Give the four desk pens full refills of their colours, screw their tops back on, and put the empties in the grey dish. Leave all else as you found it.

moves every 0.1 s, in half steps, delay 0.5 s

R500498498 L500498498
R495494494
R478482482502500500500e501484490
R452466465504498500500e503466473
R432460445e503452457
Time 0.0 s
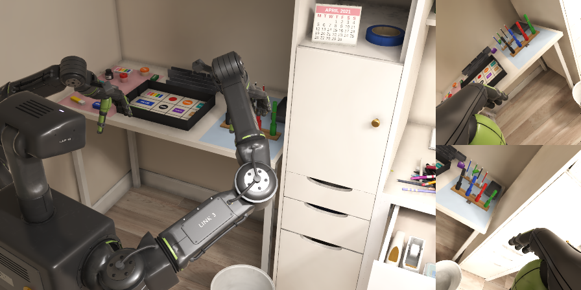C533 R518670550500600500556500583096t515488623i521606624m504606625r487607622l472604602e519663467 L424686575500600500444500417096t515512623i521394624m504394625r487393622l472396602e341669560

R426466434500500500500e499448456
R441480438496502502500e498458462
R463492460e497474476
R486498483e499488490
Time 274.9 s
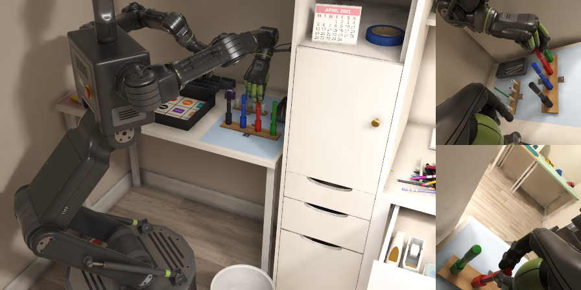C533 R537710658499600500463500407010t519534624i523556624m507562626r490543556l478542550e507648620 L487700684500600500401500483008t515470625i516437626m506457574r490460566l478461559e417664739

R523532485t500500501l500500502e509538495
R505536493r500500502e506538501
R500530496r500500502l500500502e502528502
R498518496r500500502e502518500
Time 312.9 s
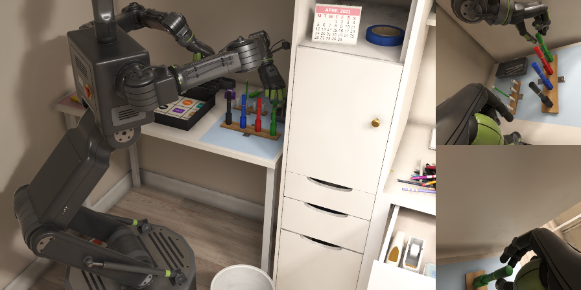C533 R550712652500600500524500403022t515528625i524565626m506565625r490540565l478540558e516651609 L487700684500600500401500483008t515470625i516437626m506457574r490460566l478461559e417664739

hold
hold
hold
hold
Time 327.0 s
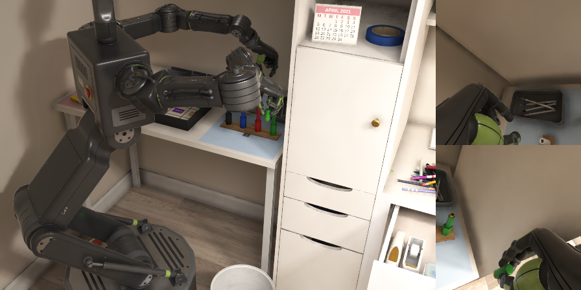C533 R539698610500600500596500527006t515536624i523557625m506558624r490543556l478542551e512637527 L540705697500600504404501471008t515469624i516437625m507456574r490459566l479461560e446658723

Rt503517494 L496536500
L498520500
hold
hold
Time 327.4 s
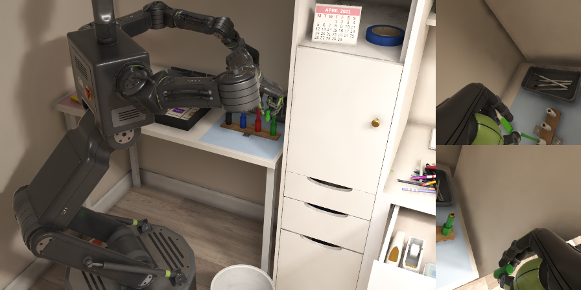C533 R539697610500600500596500527006t515536624i523557625m506558624r490543556l478542551e512637527 L528710703500600500413500451008t515469624i516437625m507456574r490459566l479461560e439661729

Lt500496500i500505500
hold
Lt500496500i500505500
Lt500496500i501505500
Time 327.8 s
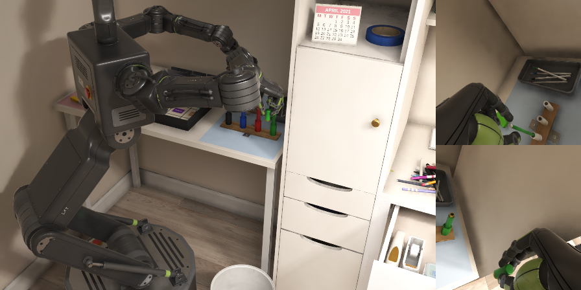C533 R539698610500600500596500527006t514536624i523557625m506558624r490543556l478542551e512637527 L527717703500600500413500451008t515469624i516437625m507456574r490459566l479461560e438664729

Lt500496500i501505500
Lt500496500i501506500
Lt500500499i500503500
Lt501496498i501505497m500500499r500500499l500500499
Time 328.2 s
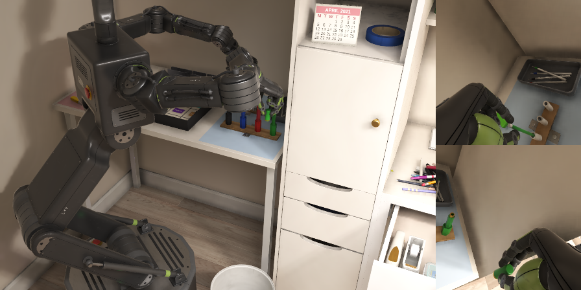C533 R539698610500600500596500527006t514536624i523557625m506558624r490543556l478542551e512637527 L527717703500600500413500451002t515466624i516442626m507456574r490459566l479461560e438664729

Lt501494498i501506497m500500497r500500497l500500497
Lt501491498i501506498
Lm500500497r500500497l501500497
Li501507498m500500497r500500497
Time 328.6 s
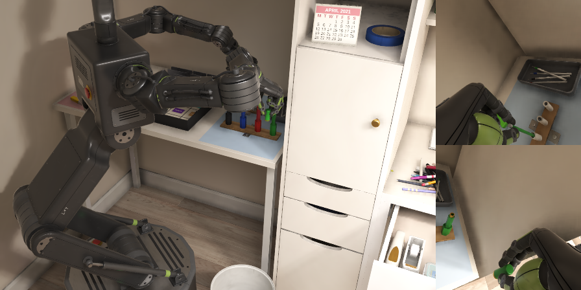C533 R539698610500600500596500527006t514536624i523557625m506558624r490543556l478542551e512637527 L527717703500600500413500451000t515463624i516445627m507456574r490459566l479461560e438664729

L498494498t501494498i501508497m500500497l500500498
L498472498m500500497r499499497l500499498
L498446498
L498416496500504500500i501506498m500500497l500499499
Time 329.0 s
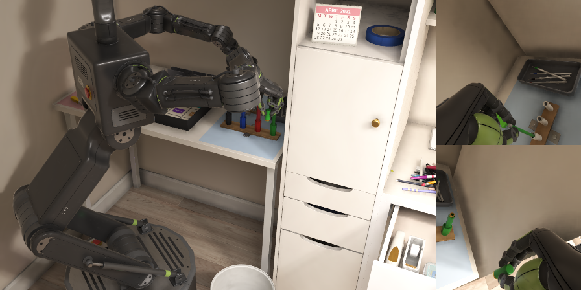C533 R539698610500600500596500527006t514536624i523557625m506558624r490543556l478542551e512637527 L527717703500600500413500451000t515462624i516446626m507456571r491459562l479461557e438664729

L497396492500508500500e504448498
L501384488500510500500e507440493
L504388481500512500500e509444489
L516406460500516500500
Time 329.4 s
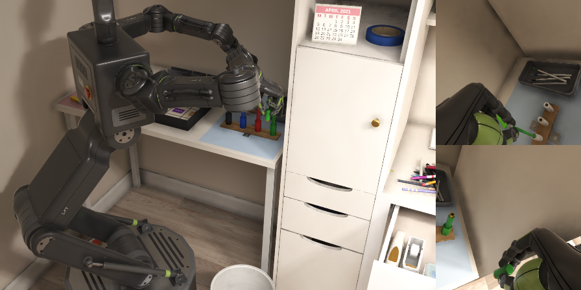C533 R539698610500600500596500527006t514536624i523557625m506558624r490543556l478542551e512637527 L527711703500600500413500451000t515463624i516447626m507456567r490459559l479460554e439661729

L527428437500518500500
L539456415500518500500
L544480403500516500500
L547494398500514500500
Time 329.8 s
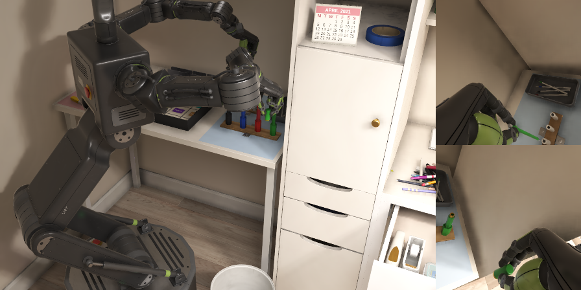C533 R539698610500600500596500527006t514536624i523557625m506558624r490543556l478542551e512636527 L528688700500600500410500457000t515462624i516446626m507456565r490459559l478460554e440650728

L547498398500514500500e558490427
L545502398500514498500e554492424
L542504403500512498500e546498424
L533518420500510498500
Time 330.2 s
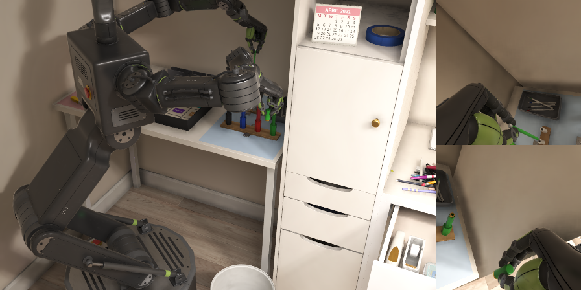C533 R539698610500600500596500527006t514536624i523557625m506558624r490543556l478542551e512636527 L536678684500600500405500469000t515462624i516446626m507456565r490459559l478460554e450645718

L524530445500508498500e525510455
L513542472e510514481
L501540494
L496524500
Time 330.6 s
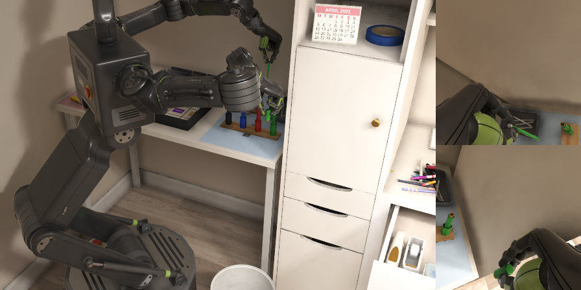C533 R539698610500600500596500527006t514536624i523557625m506558624r490543556l478542551e512637527 L547679662499600500402499479000t515462624i516446626m507456565r490459559l478460554e462643702

hold
hold
L496498500500502500500
hold
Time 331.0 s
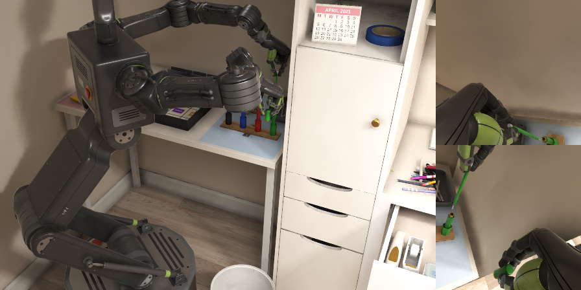C533 R539698610500600500596500527006t514536624i523557625m506558624r490543556l478542551e512636527 L551687654500600500402500483000t515462624i516446626m507456565r490459559l478460554e465646696

L500500502
L504502500
L506506497
L502506500
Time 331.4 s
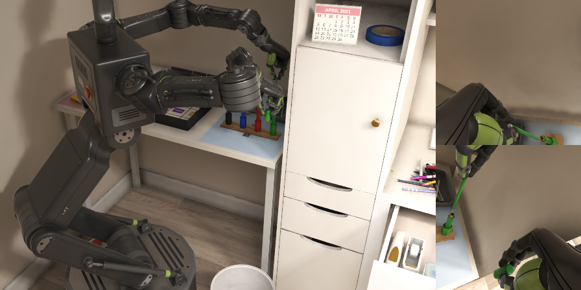C533 R539698610500600500596500527006t514536624i523557625m506558624r490543556l478542551e512636527 L551688654500600500401500483000t515462624i516446626m507456565r490459559l478460554e465647696

Rt504517494m500492496 L498504500
hold
hold
hold
